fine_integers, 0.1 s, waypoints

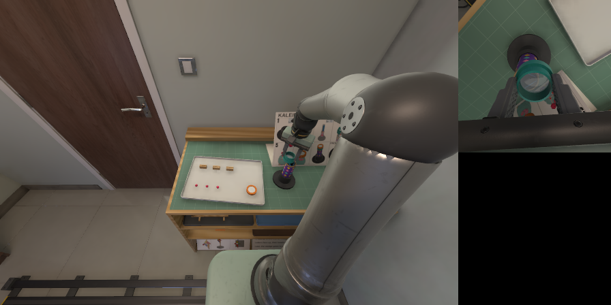R 462 -123 201, 0 0 -100, 59 80 0, 42. Camera 13 149 689, 69 -1 -72, -1 -100 0
46228,-12250,20132,-9814,-29785,-46,4242

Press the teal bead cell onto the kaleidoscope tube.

46721,-14616,18360,-9707,-29898,10,3244
